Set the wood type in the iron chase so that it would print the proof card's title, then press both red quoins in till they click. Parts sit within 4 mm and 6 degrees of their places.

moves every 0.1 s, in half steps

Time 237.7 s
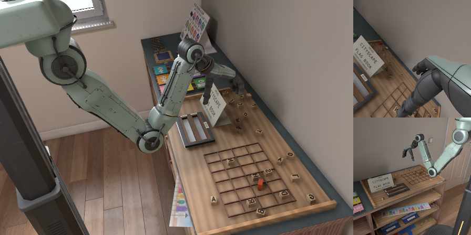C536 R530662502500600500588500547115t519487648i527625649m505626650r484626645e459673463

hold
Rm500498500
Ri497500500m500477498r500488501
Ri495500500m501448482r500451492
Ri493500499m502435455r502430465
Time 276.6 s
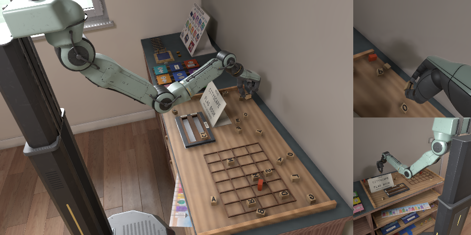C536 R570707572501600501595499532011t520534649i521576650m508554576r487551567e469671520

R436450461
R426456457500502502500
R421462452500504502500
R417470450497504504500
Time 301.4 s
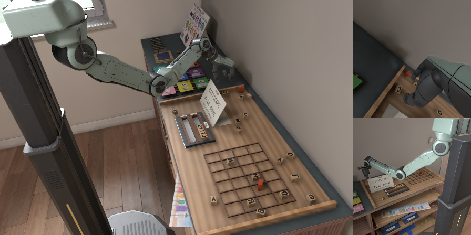C536 R548711616499600499597501524031t519522648i519591649m508553589r487549580e461665543

R512586516
R503566507
R500538502
hold
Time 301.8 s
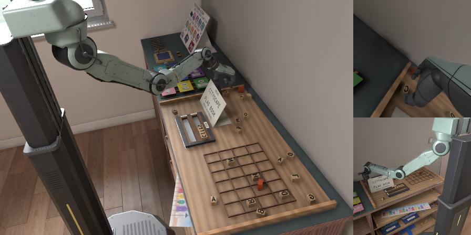C536 R549723617500600500597500524031t519522648i519591649m508553589r487549580e461663544

hold
hold
R500514498500496500500t500503500i500497500
R500526498500494500500t500504500i500496500
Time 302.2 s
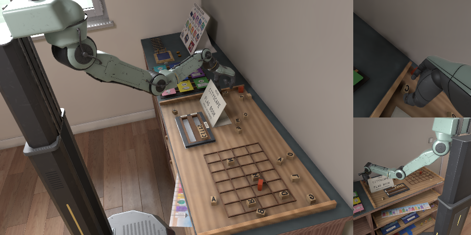C536 R549725617500600500597500526029t520523648i520589649m508553589r487549580e461664544

R500530500t500504500
R500526500t500504500i500496500
R500518500t500503500
R500512500t500503500i500497500
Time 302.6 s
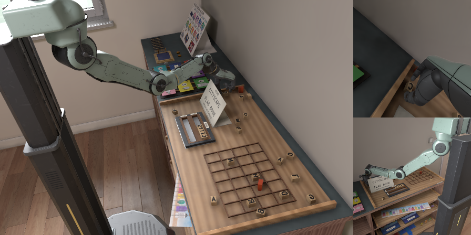C536 R549730617500600500596500527023t520527649i520585650m508553589r487549580e462663544

Rt500503500i500497500
Rt500504500i500497500
Rt500504500i501497500
Rt499504500i500497500
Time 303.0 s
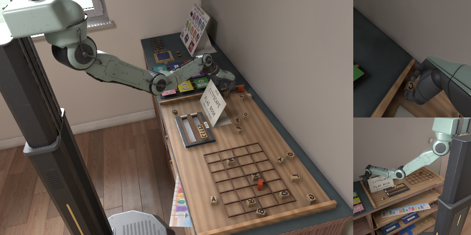C536 R549731617500600500596500527017t520531649i520582650m508553589r487549580e462663544

Rt499504500i500497500
Rt500504500i500497500
Rt500504500i500497500
Rt500504500i500497500
Rt500501500i500499500
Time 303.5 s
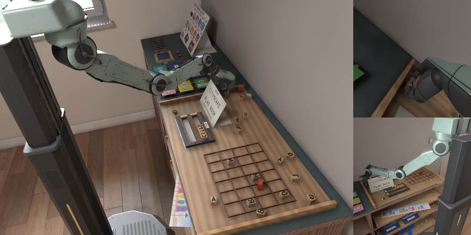C536 R549730617500600500596500527012t519535649i520580650m508553589r487549580e462663544

Rt501505499i501495499m500500498r500500498
Rt501509497i501491497m500499496r500500496
Rt501510497i501490497
Rt501511497i502489497m500500496r500500496
Rm500500496r500500497
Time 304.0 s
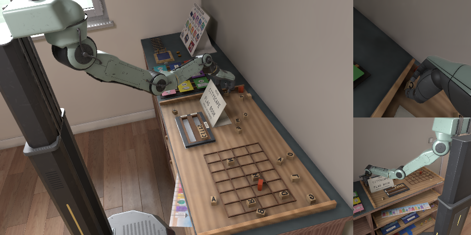C536 R549731617500600500596500527010t519536648i521578649m508552584r487549575e462663544

Rm500500496r500500497
Ri501490498m500500496r500501497
hold
Rm500500496r500501497
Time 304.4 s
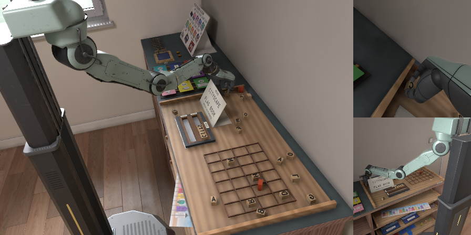C536 R549731617500600500596500527010t519536648i521578650m509552580r487550571e462663544

hold
R500492498m500501497r500501497
R500476498
R497450495
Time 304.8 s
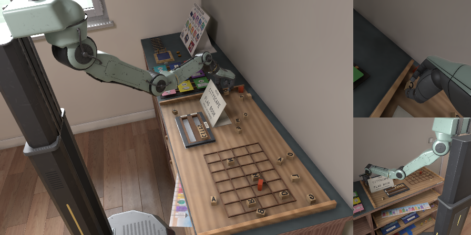C536 R549727617500600500596500527010t519536648i521578650m509553577r487551568e461664543

R493420491m500501499r500501499
R489406482
R484404473
R478408464500502502500
